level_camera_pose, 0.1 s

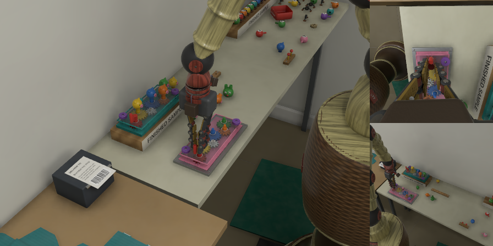R 18 859 991, 0 100 0, -87 0 48, 14. Base. Camera 931, -1 62 78, 100 2 0
R504715498500600500413500548014 B500500500

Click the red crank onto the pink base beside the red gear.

R505716497500600500413500549009
